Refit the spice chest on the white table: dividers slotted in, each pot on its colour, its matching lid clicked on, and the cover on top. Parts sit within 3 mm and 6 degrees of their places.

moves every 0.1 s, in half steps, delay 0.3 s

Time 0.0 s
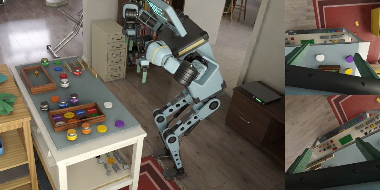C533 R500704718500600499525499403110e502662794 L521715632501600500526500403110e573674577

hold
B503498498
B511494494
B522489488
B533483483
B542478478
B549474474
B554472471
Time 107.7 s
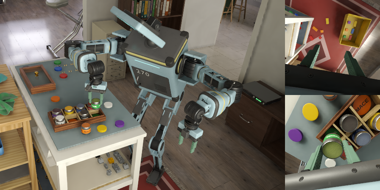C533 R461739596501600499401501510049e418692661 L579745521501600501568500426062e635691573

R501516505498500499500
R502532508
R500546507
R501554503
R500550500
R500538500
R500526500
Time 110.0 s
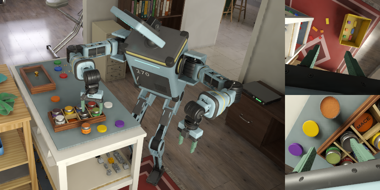C533 R456746579502600499401502510085e426696651 L579745521501600501568500426062e635691573

R487506460
R492510479
R496506491
R499502497499500502500
hold
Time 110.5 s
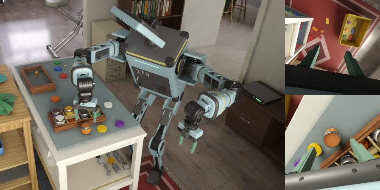C533 R451748565502600499401502510085e436696641 L579745521501600501568500426062e635691573

hold
R502514501500500500483
R503530499
R503540499
R502542501
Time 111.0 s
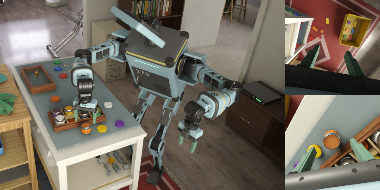C533 R451749565501600498401502510085e437697641 L579745521501600501568500426062e635691573

R502532501
R500520500
hold
R500502500
R500500500500500500477
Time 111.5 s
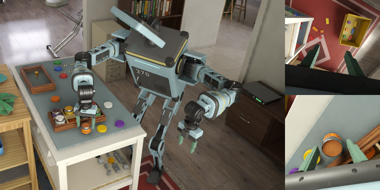C533 R452758564501600498401502510068e437702641 L579745521501600501568500426062e635691573

hold
hold
hold
hold
hold
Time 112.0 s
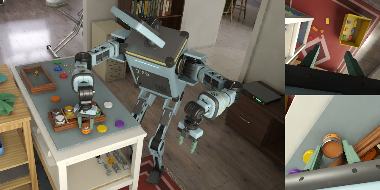C533 R452758565501600498401501510049e437702641 L579745521501600501568500426062e635691573

R500484500
R500464500
R492438505
R485422514
R464428530
R445450546
R434474552
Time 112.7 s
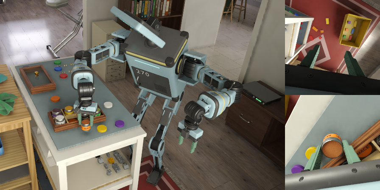C533 R451749565501600498401501510049e435696642 L579745521501600501568500426062e635691573

R437492551
R448502544
R459502534
R472500523
R483500513
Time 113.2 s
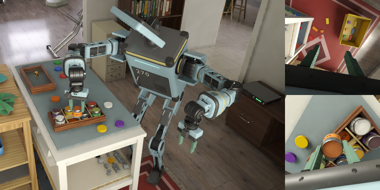C533 R436739578501600498401502510049e422693655 L579745521501600501568500426062e635691573

R492500505
hold
R500500500
hold
R500502500
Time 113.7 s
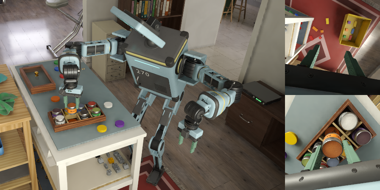C533 R431740582501600498401501510049e420693659 L579745521501600501568500426062e635691573

R502516501
R503532502498500499500
R502548501
R500556500
R503550499
R502538501
R500524500
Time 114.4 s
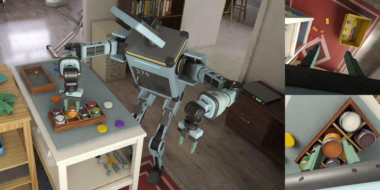C533 R431748582502600498401502510049e419698659 L579745521501600501568500426062e635691573

R500516500500500500513
hold
hold
hold
hold
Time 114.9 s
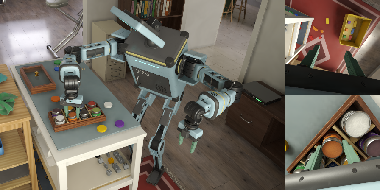C533 R431756582502600498401502510057e419701659 L579745521501600501568500426062e635691573

R500500500
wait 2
R500482500
R499464502
R491456511
R482462526501500498523
R462476552
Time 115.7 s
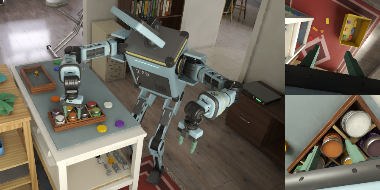C533 R431753582502600497401502510062e419700659 L579745521501600501568500426062e635691573

R446492575e458490575
R439500587
R440500590
R440502590
R438500589
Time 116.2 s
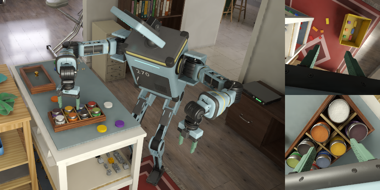C533 R422746595502600497401502510085e410697675 L579745521501600501568500426062e635691573

R438500589
R439500587
R441502584
R447504578
R460516560
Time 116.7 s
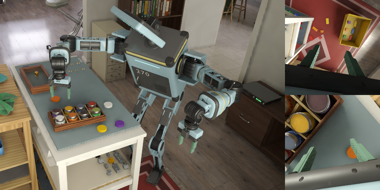C533 R405747620502600497401502510085e403698700 L579745521501600501568500426062e635691573

R471526541
R482526522
R493520508502500501500
R499512502
hold
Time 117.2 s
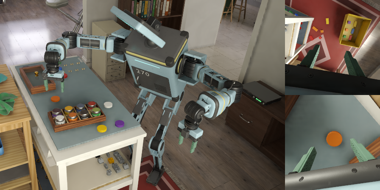C533 R394750636502600497401503510085e403700713 L579745521501600501568500426062e635691573

hold
hold
R503518499500500500486
R505536499e500502500
R504550500
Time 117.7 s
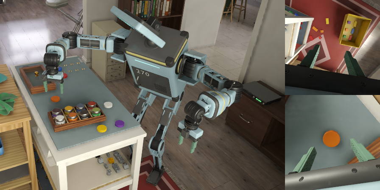C533 R393753637502600498401502510085e403700714 L579745521501600501568500426062e635691573

R503552499
R502542501
R500524500
R500512500
hold
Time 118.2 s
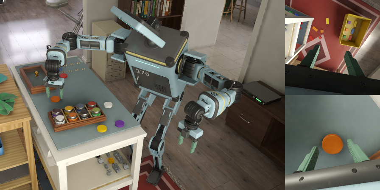C533 R394764636502600498401502510071e403703713 L579745521501600501568500426062e635691573

hold
R500500500500500500460
R500500500500500500460
R500500500500500500460
R500500500500500500460
R500500500500500500490
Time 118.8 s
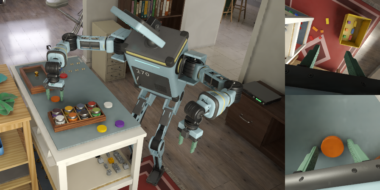C533 R394766636502600498401502510064e403703713 L579745521501600501568500426062e635691573

R500498500500500500490
R500498500500500500490
R500500500
hold
hold
hold
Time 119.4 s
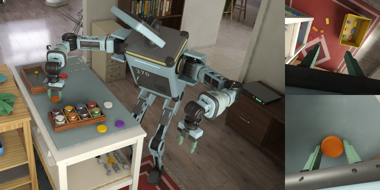C533 R394766636502600498401502510052e403703713 L579745521501600501568500426062e635691573

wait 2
R500482500
R500460500
R504430493
R511412481
R528420456
R543444435e500476437
R554470418
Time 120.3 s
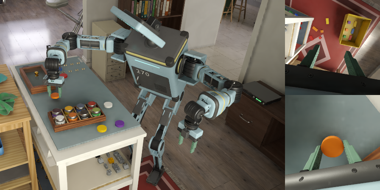C533 R395755635502600498401502510052e403700712 L579745521501600501568500426062e635691573

R558490411
R560500410
R560502410
R560500410
R558500411
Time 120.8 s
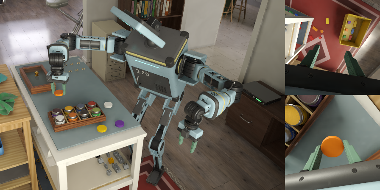C533 R408744616502600499401502510052e405696690 L579745521501600501568500426062e635691573

R556500414
R553500422e539492423
R543500435
R532498449
R522500467
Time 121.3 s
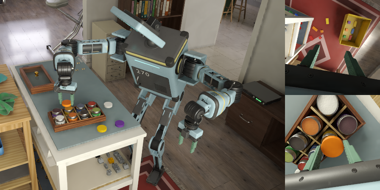C533 R424744592502600499401502510052e414696666 L579745521501600501568500426062e635691573

R514500480
R506500490
R502500497
hold
hold
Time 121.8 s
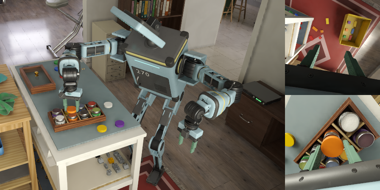C533 R431744581502600498401502510052e420695658 L579745521501600501568500426062e635691573

hold
hold
R499500502
hold
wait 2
R499506502
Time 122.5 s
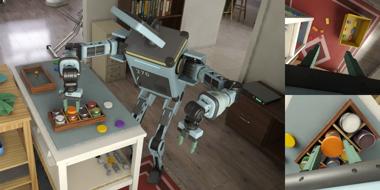C533 R431744581502600498401502510052e420695658 L579745521501600501568500426062e635692573

R501512503
R502516504
R502516504499500502500
R501518503
R499522502
R500520500
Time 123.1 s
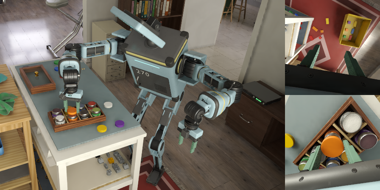C533 R431747582501600498401502510052e419697659 L579745521501600501568500426062e635692573

R500516500
R501514498
R500516500
R500518500
R499520502
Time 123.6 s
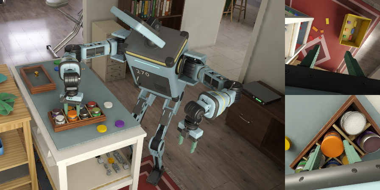C533 R431752582501600498401501510052e419699659 L579745521501600501568500426062e635691573

R499528502
R499534502
R499536502
R499534502
R499522502
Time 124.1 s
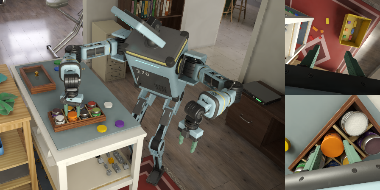C533 R431753582501600497401501510052e419700659 L579745521501600501568500426062e635691573

R499510502
R499500502
R499490502
R499488502
hold
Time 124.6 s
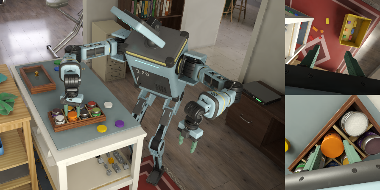C533 R431753582501600497401501510052e419700659 L579745521501600501568500426062e635692573

hold
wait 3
R501506498
R502512497500500500513
hold
hold
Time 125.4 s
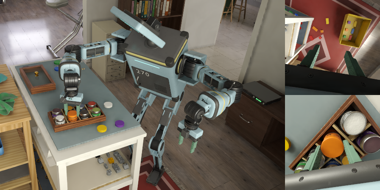C533 R431752582501600498401501510052e419699659 L579745521501600501568500426062e635691573

hold
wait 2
R500484500
R503470499500500500520
R520464502
R542470504
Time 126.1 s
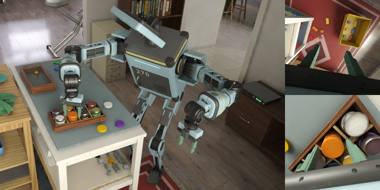C533 R431752582501600498401501510065e419699659 L579745521501600501568500426062e635692573

R570484504
R592496506e513492482
R604500506e518494478
R605498507e523496474
R605498507e526496471
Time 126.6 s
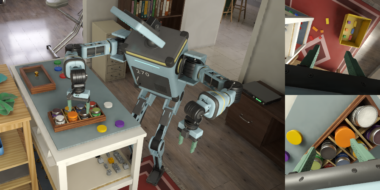C533 R445746583501600498400501510085e421696657 L579745521501600501568500426062e635692573

R604502509e531498467
R603502508e535496465
R601500507499500497500
R596502506
R587506506
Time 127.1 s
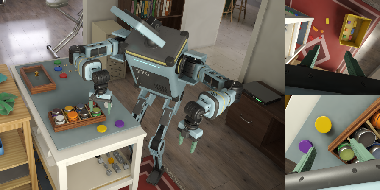C533 R474746585501600498401501510085e429695648 L579745521501600501568500426062e635691573

R567520505
R545530503
R522528502
R506520501
R500510500
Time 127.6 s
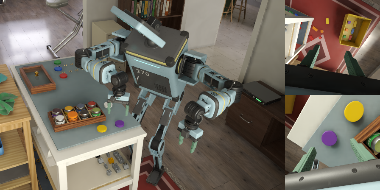C533 R494750586501600498401502510085e438697640 L579745521501600501568500426062e635691573

hold
hold
R500518500500500500486
R499538502
R501552503
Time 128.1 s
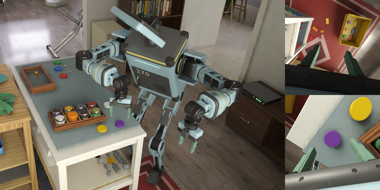C533 R495752586502600498401502510085e438698640 L579745521501600501568500426062e635691573

R502554501
R500542500
R500524500
R500510500
hold
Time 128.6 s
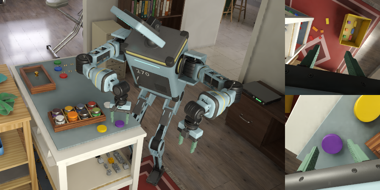C533 R495764586502600498401502510071e438705640 L579745521501600501568500426062e635691573

hold
R500500500499500502460
R500500500499500502460
R500500500500500500460
R500500500500500500460
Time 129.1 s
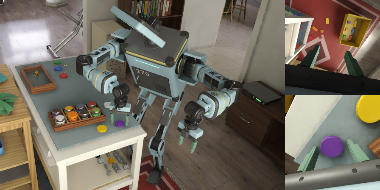C533 R495766586501600498401502510067e439706640 L579745521501600501568500426062e635691573

R500500500500500500490
R500500500500500500490
R500500500500500500490
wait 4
R500482500
R498462499
R491434499
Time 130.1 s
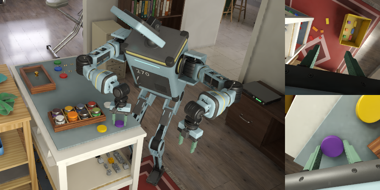C533 R495766586501600497401501510052e439705640 L579745521501600501568500426062e635691573

R481416500
R452422502
R425442502
R406468502503500499500
R397490504
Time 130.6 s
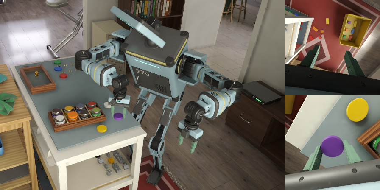C533 R490749587501600497401501510052e435697642 L579745521501600501568500426062e635691573

R393498504
R394500502e459496545
R394500502
R394500502
R393500504
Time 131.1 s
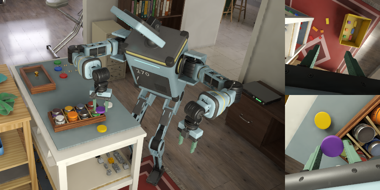C533 R463745587502600498401502510052e423695654 L579745521501600501568500426062e635691573

R393502504
R394502502
R396500503
R400500503
R410500502
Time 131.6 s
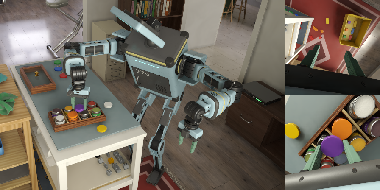C533 R434745588502600498401502510052e416696664 L579745521501600501568500426062e635692573

R425500502
R441498502
R462500501501500503500
R477500500
hold
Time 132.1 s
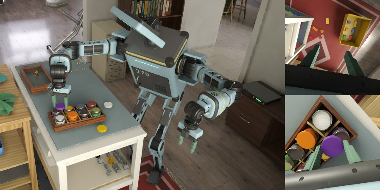C533 R411744589502600498401502510052e414696667 L579745521501600501568500426062e635692573

hold
R500500500
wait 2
R500508500
R500514500
R499518502499500497500
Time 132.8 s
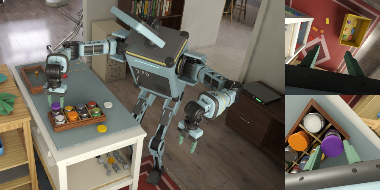C533 R408744589501600498400501510052e414696666 L579745521501600501568500426062e635692573

R501518503
R501518503
R500518500
R500516500
R500514500
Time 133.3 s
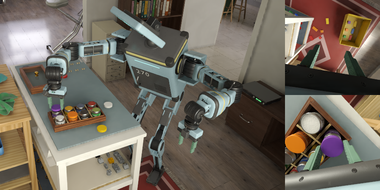C533 R408749589502600498401502510052e414699667 L579745521501600501568500426062e635692573

R500514500
R500516500
R500518500
R500524500
R500532500
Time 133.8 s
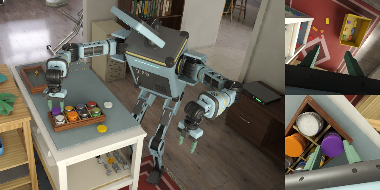C533 R408752589502600498401502510052e414700667 L579745521501600501568500426062e635691573

R499536502
R499538502
R499536502
R499522502503500499500e500500500
R499502502
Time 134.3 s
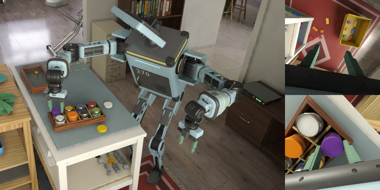C533 R408753589502600496401502510053e414701667 L580745521501600501568500426062e635692573

R499490502
R499480502
R501482498
R503492499
R500498500
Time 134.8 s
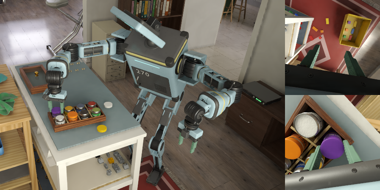C533 R408753589502600498401502510052e414700667 L579745521501600501568500426062e635691573

hold
hold
hold
R500506500
R501512498
R503514499
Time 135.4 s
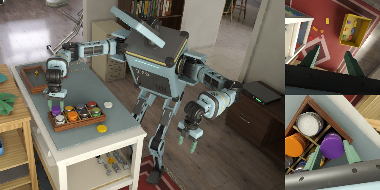C533 R408752589502600498401502510052e414699667 L579745521501600501568500426062e635691573

R503514499500500500513
hold
R500504500
hold
hold
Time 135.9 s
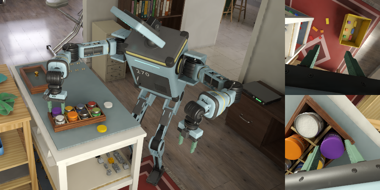C533 R408755589502600498401502510065e414701667 L579745521501600501568500426062e635691573

hold
R500482500
R502464501
R514458508
R530462520500500500520
R556476536500498500500
R578492549500496500500
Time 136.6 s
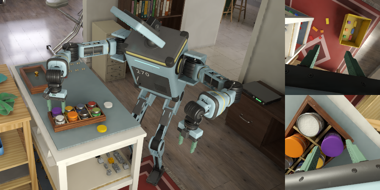C533 R409750589502600498401502510065e413698668 L579745521501600501568500426062e635691573

R590500556500496500500
R593500558501496498500
R593500558e489492531
R593500558501498498500
R593500558501496498500
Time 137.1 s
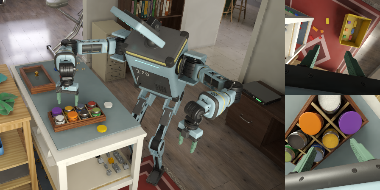C533 R427746601501600497400501508085e409697678 L579745521501600501568500426062e635691573

R593502558501496498500
R593500558501496498500
R593500558501496498500
R591500554501496498500
R582504549e511492474
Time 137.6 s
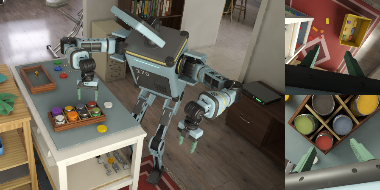C533 R452746617501600497400502505085e408696681 L579745521501600501568500426062e635691573

R563518540500498500500
R544530528
R523530516501498498500
R507520504
R503512499
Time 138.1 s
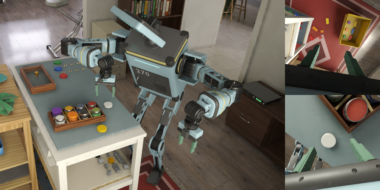C533 R473749630501600497400501502085e410697675 L579745521501600501568500426062e635691573

hold
R500500500
hold
R500502500500500500486
R500518500
